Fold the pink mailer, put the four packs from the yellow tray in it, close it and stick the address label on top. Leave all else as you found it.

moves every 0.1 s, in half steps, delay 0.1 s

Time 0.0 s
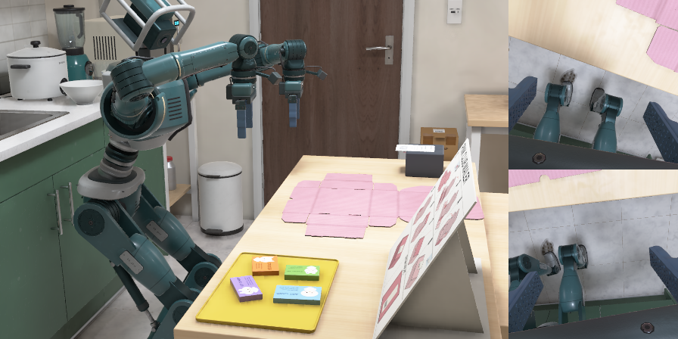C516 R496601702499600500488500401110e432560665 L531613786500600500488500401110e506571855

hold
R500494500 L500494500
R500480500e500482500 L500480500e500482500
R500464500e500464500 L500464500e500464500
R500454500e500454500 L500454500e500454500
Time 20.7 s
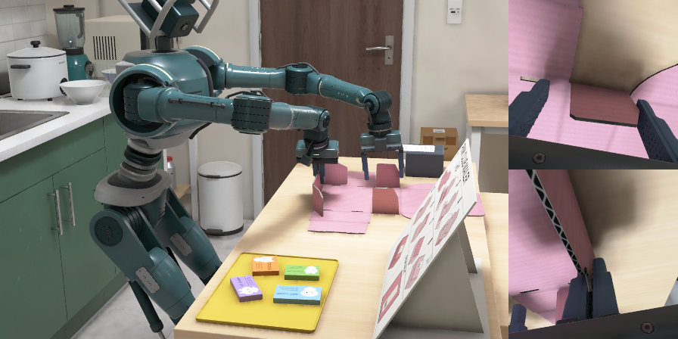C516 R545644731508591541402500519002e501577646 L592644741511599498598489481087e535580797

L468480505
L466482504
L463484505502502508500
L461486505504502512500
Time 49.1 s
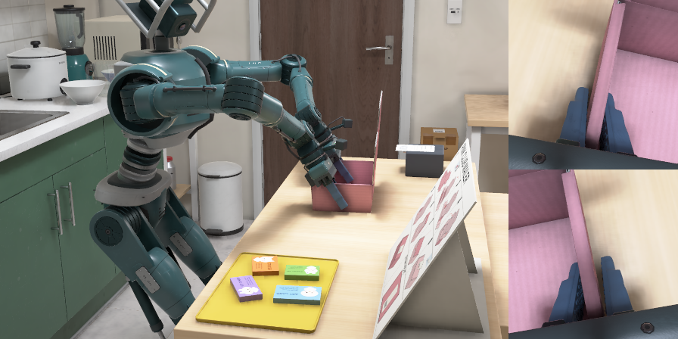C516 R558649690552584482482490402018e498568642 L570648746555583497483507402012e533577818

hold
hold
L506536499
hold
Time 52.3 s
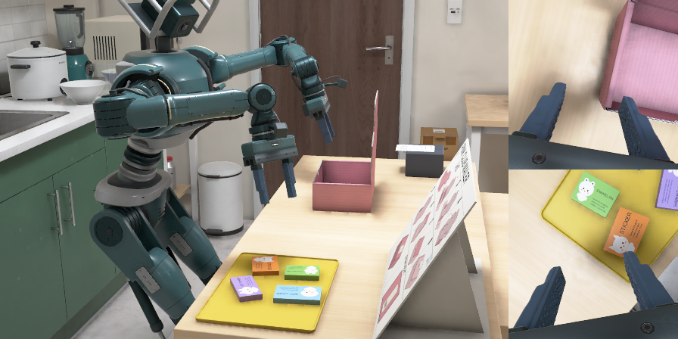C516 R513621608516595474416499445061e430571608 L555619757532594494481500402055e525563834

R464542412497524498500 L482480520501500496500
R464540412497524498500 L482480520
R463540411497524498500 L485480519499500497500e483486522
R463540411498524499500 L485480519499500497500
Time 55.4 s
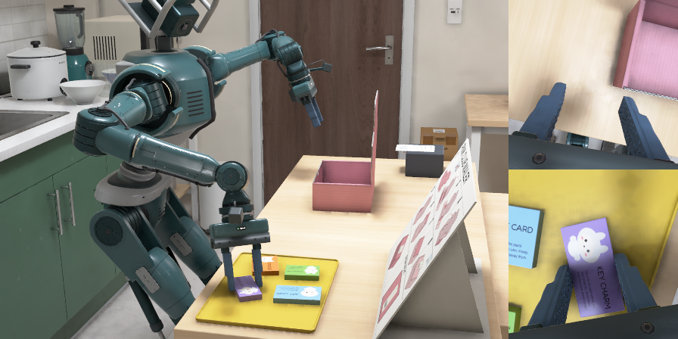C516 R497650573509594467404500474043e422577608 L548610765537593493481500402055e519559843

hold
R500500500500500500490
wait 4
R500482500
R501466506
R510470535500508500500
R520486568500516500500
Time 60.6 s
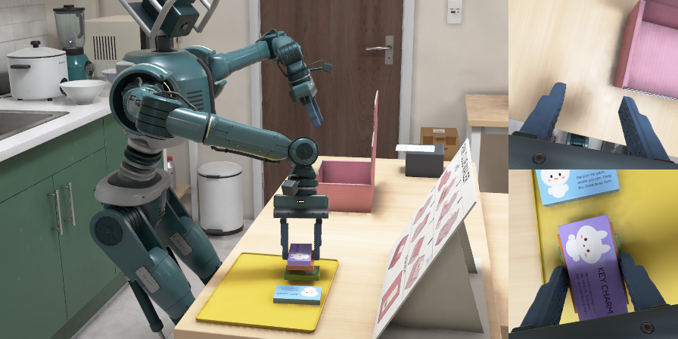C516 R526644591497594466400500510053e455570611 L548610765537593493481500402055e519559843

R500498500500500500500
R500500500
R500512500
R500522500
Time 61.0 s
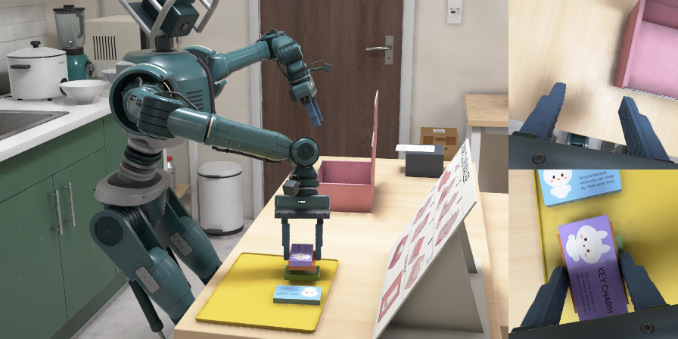C516 R526645591497594466400500510053e455571611 L548610765537593493481500402055e519559843

R500520500
R500512500500500500528
hold
hold
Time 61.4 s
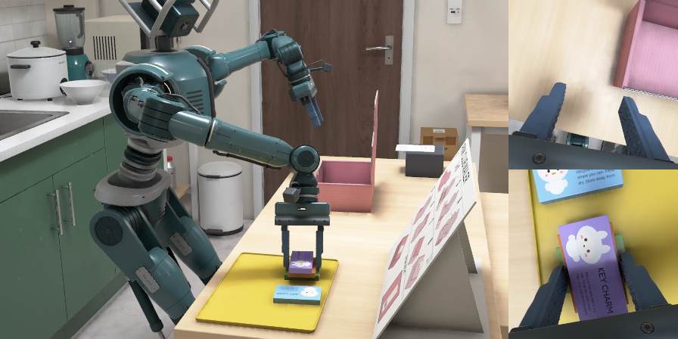C516 R526648591497594466400500510063e456572611 L548610765537593493481500402055e519559843

hold
hold
hold
R500502500
R500510500
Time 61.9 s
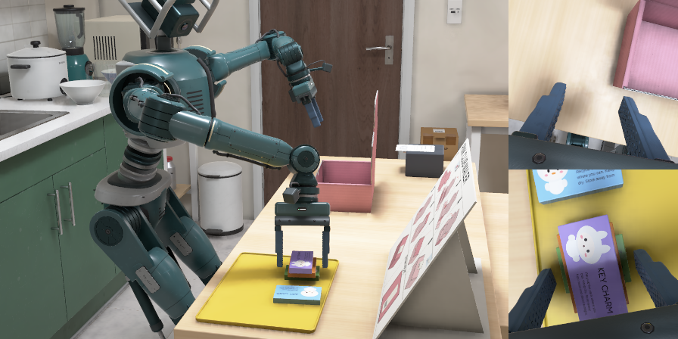C516 R526648591497594466400500510081e456572611 L548610765537593493481500402055e519559843

R500518500
R500514500
R500508500
hold
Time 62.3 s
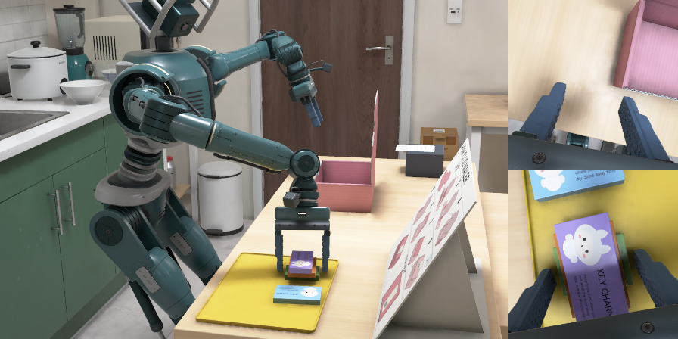C516 R526650591497594466400500510081e456572611 L548610765537593493481500402055e519559843

hold
R500500500500500500478
hold
hold
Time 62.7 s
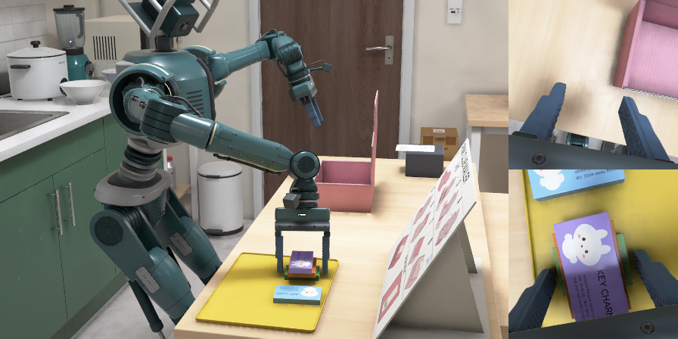C516 R526651591497594466400500510072e457573611 L548610765537593493481500402055e519559843

hold
hold
hold
R500480500
R499466494
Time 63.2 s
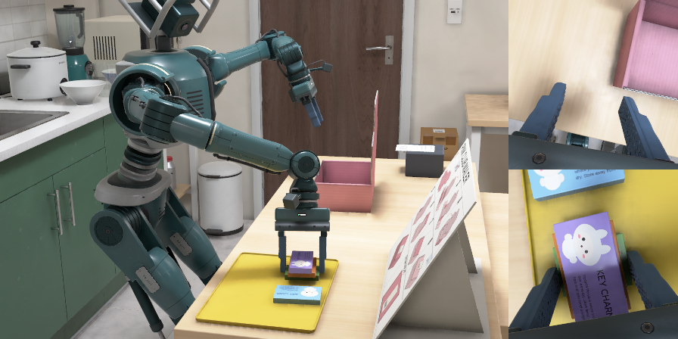C516 R526650591497594466400500510068e456572611 L548610765537593493481500402055e519559843

R495470468500502500500
R493486438
R493494424
R492494421500502500500
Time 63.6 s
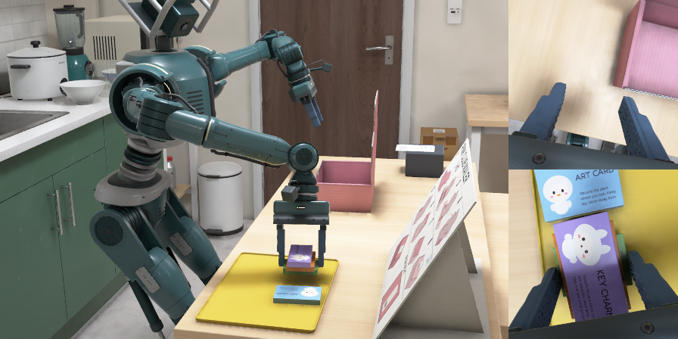C516 R525645582496594466401500511068e455572610 L548610765537593493481500402055e519559843

R491492422
R492494428500502500500
R495496453
hold
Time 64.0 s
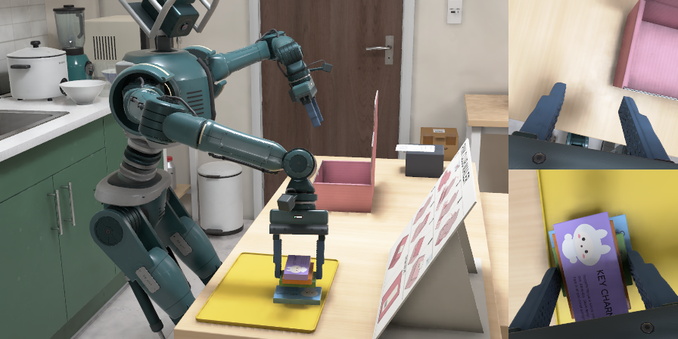C516 R522644566496594466401500512068e457573611 L548610765537593493481500402055e519559843

hold
hold
R500512500
R500524500
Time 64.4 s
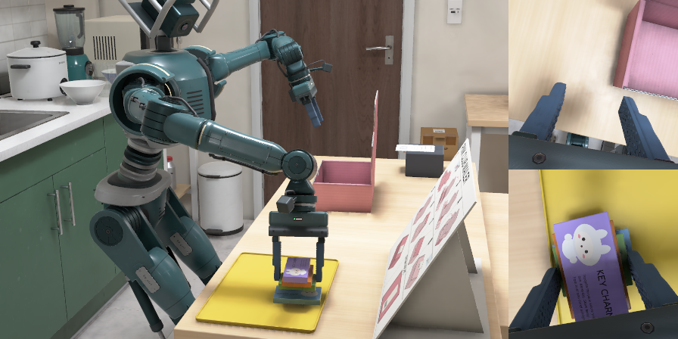C516 R522644565496594466401500512068e457573611 L548610765537593493481500402055e519559843

R500522500
R500510500500500500533
hold
hold
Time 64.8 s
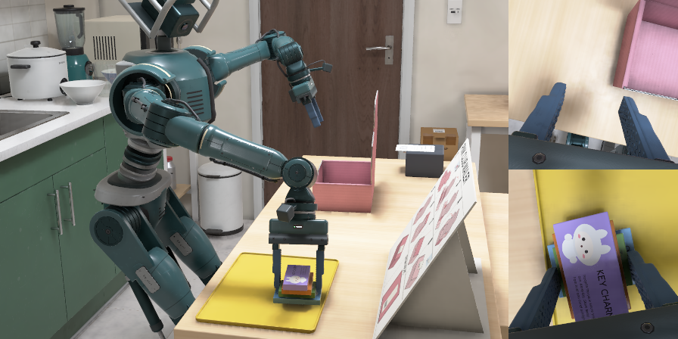C516 R522647565496594466401500512074e458574611 L548610765537593493481500402055e519559843

hold
hold
hold
R500502500
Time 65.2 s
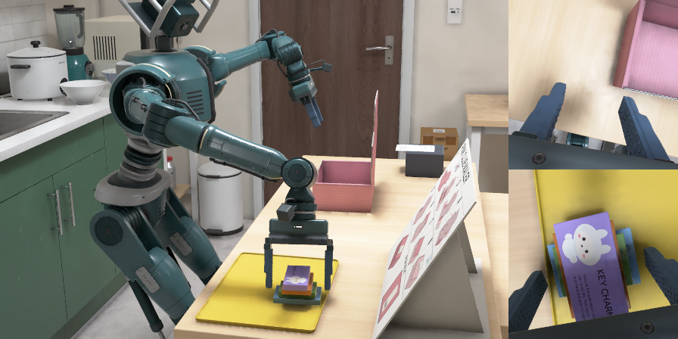C516 R522647565496594466401500512101e458574611 L548610765537593493481500402055e519559843

R500508500
R500512500
R500510500
R500506500
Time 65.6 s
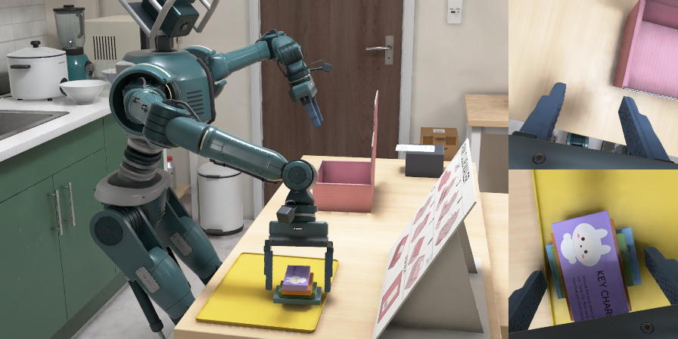C516 R522649565496594466401500512101e458575611 L548610765537593493481500402055e519559843

hold
hold
R500500500500500500478
hold
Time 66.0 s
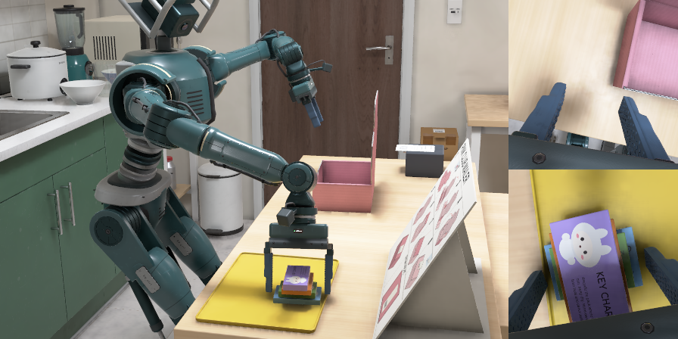C516 R522650565496594466401500512100e458575611 L548610765537593493481500402055e519559843

hold
hold
hold
hold
R500482500
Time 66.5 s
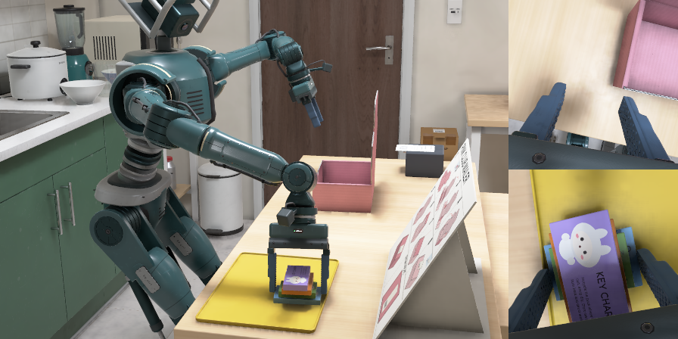C516 R522650565496594466401500512087e458575611 L548610765537593493481500402055e519559843

R500462500500500500490
R500442500
R499436502e487472498
R500456500
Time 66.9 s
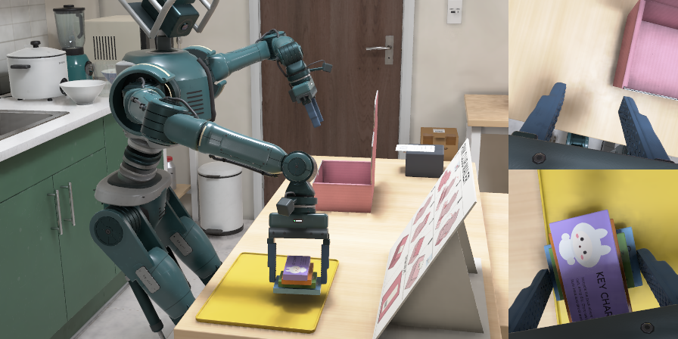C516 R522641565496594466401500512087e456571611 L548610765537593493481500402055e519559843

hold
hold
hold
R508494543498486499500 L511500498499506497497
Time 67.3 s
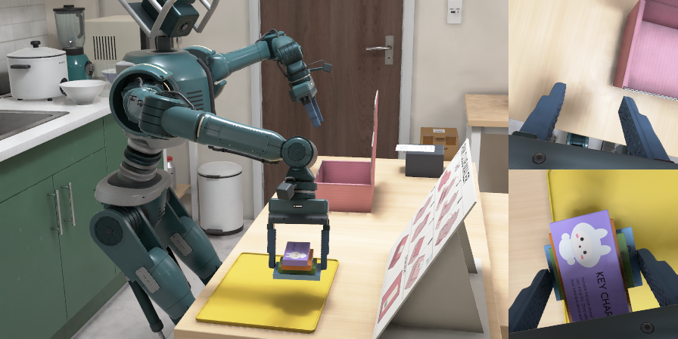C516 R522637565496594466401500512087e456570611 L548610765537593493481500402055e519559843

R516488589498474499500 L520500494498512496500
R518484607500468500500 L525502495498514496500
R519486606500468500500 L527502496498512496500
R519488606500468500500 L525502495499514497500
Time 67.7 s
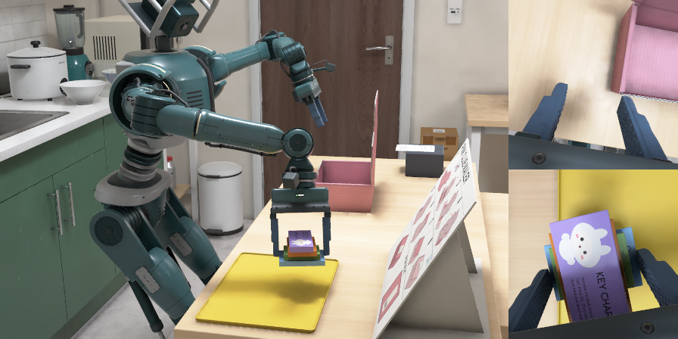C516 R526635583502594465400500494087e450569610 L552610764538592489473500404052e518561843

R519486606500468500500 L525500495499514497500
R519486606502468501500e509486504 L526500493498514496500
R519488606502468501500e517482506 L526502493498514496500
R519488606500470500500 L525502495498514496500
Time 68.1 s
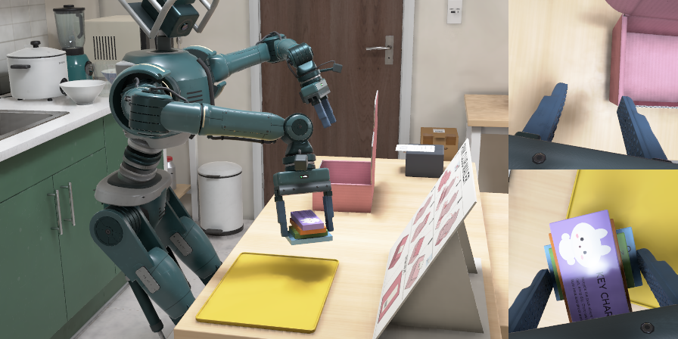C516 R531632605511594467405500470087e452567610 L558610762539591484463499407052e519562844

R519488606500470500500 L525502495499514494500
R519486606500468500500 L526500493499514494500
R519488606500468500500 L526500493498514496500
R519488606500468500500 L523502494498514496500
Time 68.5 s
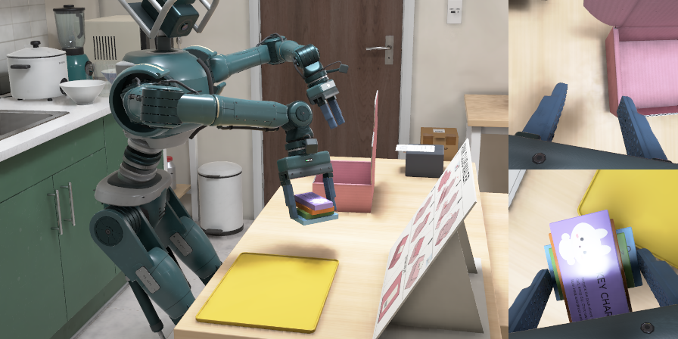C516 R535630628518594470414500449087e459565613 L563611761540589479453500411052e519564844

R519488606500468500500e547482523 L525502495498514496500
R519488606502468501500e549480527 L525500495499514497500
R520486604500468500500e553480532 L526500493499514497500
R519486606500468500500 L526502493498514496500
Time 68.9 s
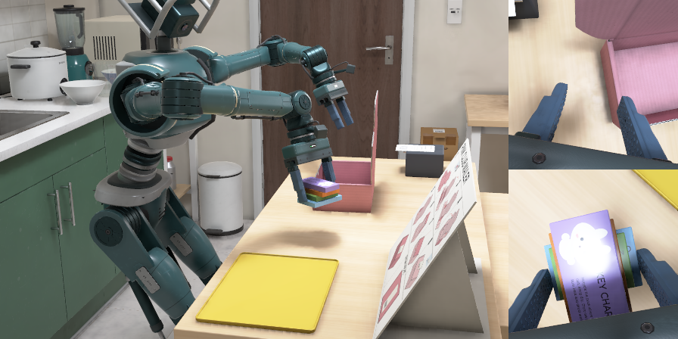C516 R540627651524594475428500430087e470561618 L569611759539588474444500417052e520565843

R519488606500468500500 L525502495498514496500
R518488605500468500500 L525502495498512496500
R518486605501468498500 L526500493498512496500
R518488605502468501500 L524500492
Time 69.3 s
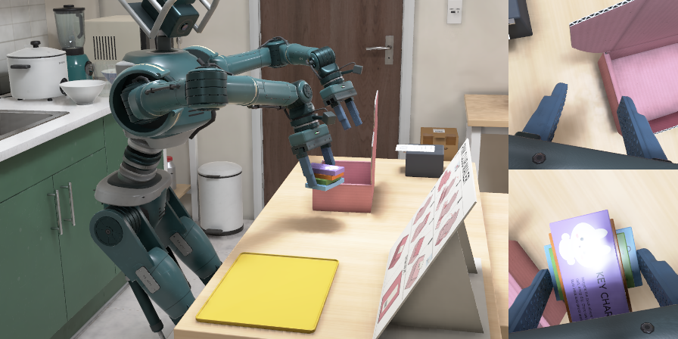C516 R544625673529594481447500415087e482558627 L574612758538587469436500423052e520566842

R519488606502470501500e553486558 L523500491
R519486606500470500500e551486562 L523500491
R520488604501468498500e547490564 L524500492500500500500
R524496602501472498500 L525498490
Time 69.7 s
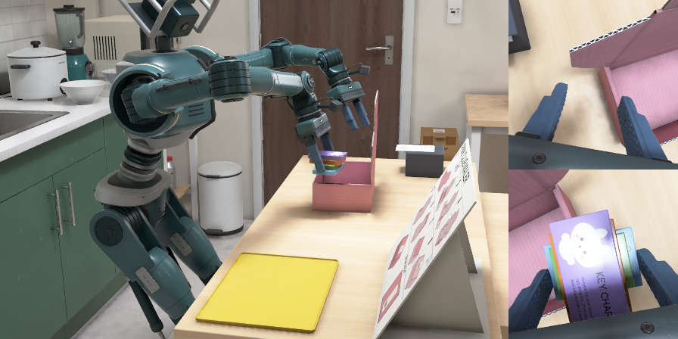C516 R549622696532594489468500405087e494556640 L579612756538587467435500424052e523566839

R531504595500478500500 L524500489
R545522584500486500500 L524500492
R554536571 L522500493e508492484
R538528541 L513500494
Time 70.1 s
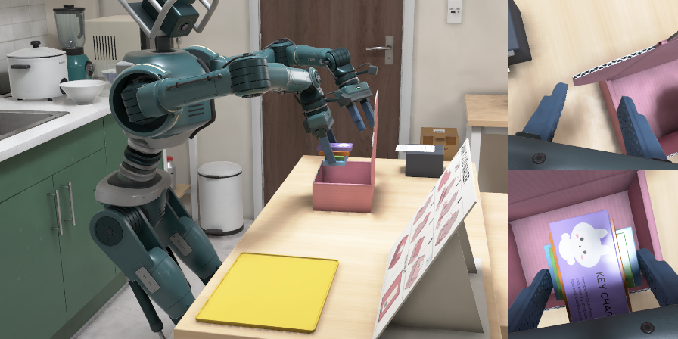C516 R557625715533594493482500402087e504559656 L585612754538587467435500424052e525566835

R513510513 L505498496
hold
hold
hold
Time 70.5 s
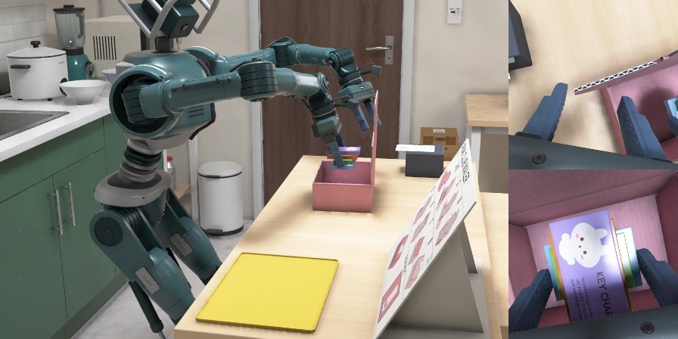C516 R560627719534594494482500402087e505561658 L586611753538587467435500424052e525565834

hold
R503536499
R504572501
R504590501
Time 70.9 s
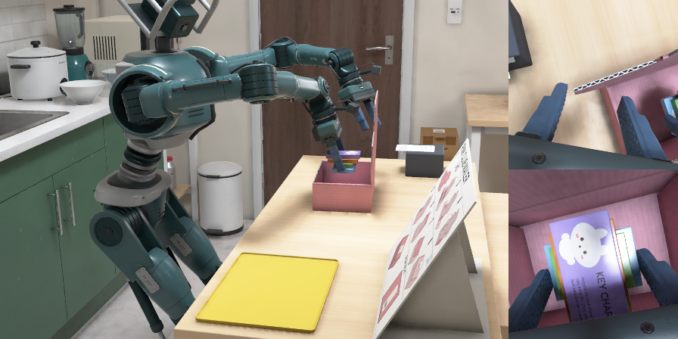C516 R561635719534594494481500402087e506565659 L586612753538587467435500424052e525566835

R504582501
R503562499
R502536501
R500516500
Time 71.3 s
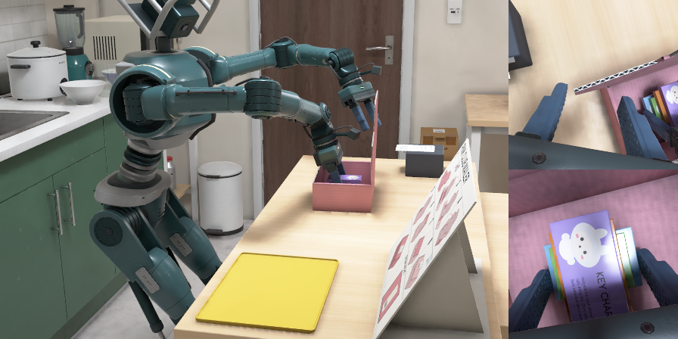C516 R561649719534594494482500402087e507572660 L586612753538587467435500424052e525566835

R500508500500500500515
hold
hold
hold
